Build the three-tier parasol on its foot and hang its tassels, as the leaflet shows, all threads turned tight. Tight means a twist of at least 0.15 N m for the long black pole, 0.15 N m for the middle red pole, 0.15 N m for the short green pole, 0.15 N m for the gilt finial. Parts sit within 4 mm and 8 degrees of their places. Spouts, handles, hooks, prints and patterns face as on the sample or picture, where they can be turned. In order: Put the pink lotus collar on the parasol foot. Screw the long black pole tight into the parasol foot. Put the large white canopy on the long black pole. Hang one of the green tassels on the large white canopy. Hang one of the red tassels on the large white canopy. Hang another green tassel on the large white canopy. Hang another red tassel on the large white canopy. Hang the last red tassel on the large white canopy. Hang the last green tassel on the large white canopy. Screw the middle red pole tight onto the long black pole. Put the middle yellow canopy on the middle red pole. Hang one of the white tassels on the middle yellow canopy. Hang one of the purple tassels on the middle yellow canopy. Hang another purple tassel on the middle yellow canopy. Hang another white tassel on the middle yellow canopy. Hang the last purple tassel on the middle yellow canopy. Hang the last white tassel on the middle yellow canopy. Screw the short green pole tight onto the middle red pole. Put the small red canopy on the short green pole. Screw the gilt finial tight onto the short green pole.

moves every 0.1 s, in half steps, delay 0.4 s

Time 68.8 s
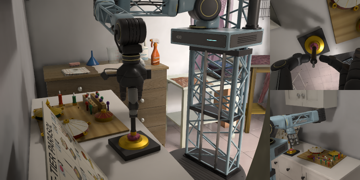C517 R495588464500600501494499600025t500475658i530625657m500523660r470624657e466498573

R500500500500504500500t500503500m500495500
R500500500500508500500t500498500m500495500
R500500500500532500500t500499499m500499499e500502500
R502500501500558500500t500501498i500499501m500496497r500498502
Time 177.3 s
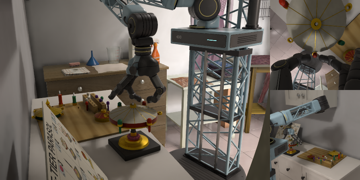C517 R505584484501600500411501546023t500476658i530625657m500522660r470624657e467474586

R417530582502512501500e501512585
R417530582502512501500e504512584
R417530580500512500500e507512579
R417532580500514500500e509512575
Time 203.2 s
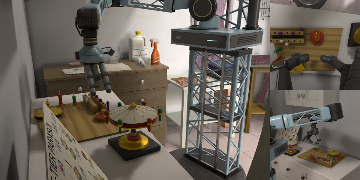C517 R451581523500600500540500409032t500471658i530624657m500526660r470621660e467484633

R412520577499486502500e510518535
R411522579501486503500r500503497e512520536
R410520576501488503500r500503497e510518528
R413520576502490501500r500506495e508520523
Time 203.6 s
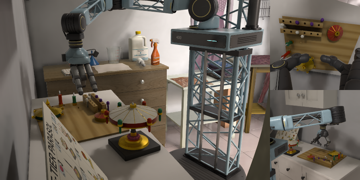C517 R433585539500600500549500413032t500471658i530624657m500526660r470620661e470488644

R419520570502490501500e504522514
R439526553501492503500r500505496
R465530531501494503500r500503497
R487524511
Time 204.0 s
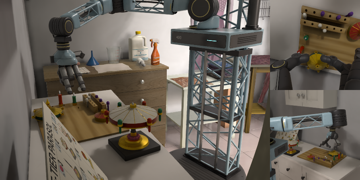C517 R414590555500600500557500418032t500471658i530624657m500526660r470618663e472492651

hold
hold
hold
R500500500
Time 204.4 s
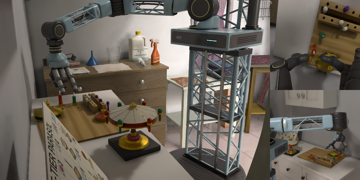C517 R404595565500600500561500421032t500471658i530624657m500526660r470624658e473497653

hold
hold
hold
R502514501
R503530504e501520503
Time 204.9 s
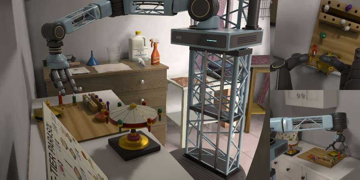C517 R403596565499600500561501421032t500471658i530624657m500526660r470625657e473497652

R503544504e498528504
R503546504500498500500e498532499
R502540501
R503536499
R499516497
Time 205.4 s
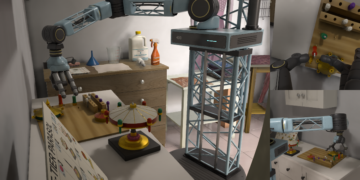C517 R404600565499600500561501421032t500471658i530624657m500526660r470625657e472499652

hold
R500500500
Rt500502500m500499500
Rt500505500m500495500
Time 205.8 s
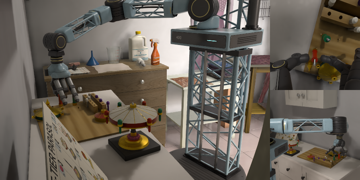C517 R404607565500600500562500421032t500471658i530624657m500526660r470625657e472504652

hold
Rt500504500m500495500
Rt500503500m500495500
Rt500503500m500495500
Rt500503500m500495500
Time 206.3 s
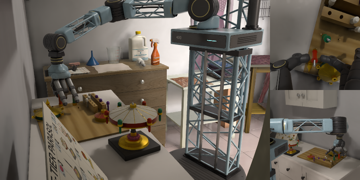C517 R404608565499600500562500421026t500474658i530624657m500524660r470625657e472504652

Rt500504500m500495500
Rt500504500m500495500
Rt500500499m500499499r500499501
Rt500501498i500496504m500496497r500496504
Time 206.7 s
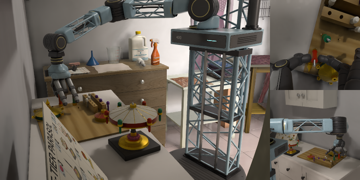C517 R404608565499600500562500421017t500478658i530624657m500518660r470625657e472504652

Rt500503497i500493506m500493495r500493506
Ri500493506r500493506
Rt500505498i500492506m500493497r500492506
Ri500492506r500492506
Rt500504499i500492506r500492506
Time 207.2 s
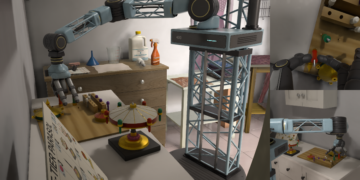C517 R404608565499600500562500421014t500479658i530624658m500516660r470624658e472504652

Ri500492505r500492505
Ri500493505r500492505
R500486500
R500464500i500496502r500494503
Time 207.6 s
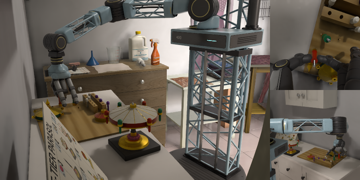C517 R404608565499600500562500421012t500480657i530614666m500515659r470614666e472504652

R511444488i500501499e503470506
R533436465i500502499r500496502e499470497
R554444438i500498501r500495502e496466486
R569458424501498498500i500498501e491472475
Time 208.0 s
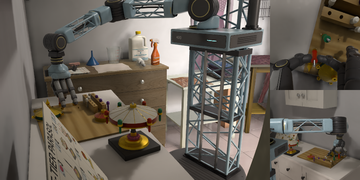C517 R404607565500600500562500421012t500480657i530606671m500515659r470605672e472504652

R574462415e489472469
R576468414498498499500i500499500r500498501e488474464
R576468416e490474465
R578468415497498501500i500497502e490480465
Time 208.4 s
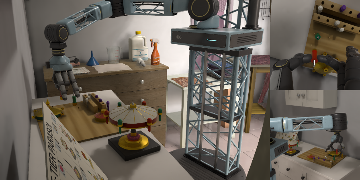C517 R410596559499600500562501421012t500480657i530606672m500515659r470599675e472497652

R578468415496496503500i500496502e489484462
R576468414e488480455
R577468417497498501500e488480448
R577468417498498499500i500498500e487482440
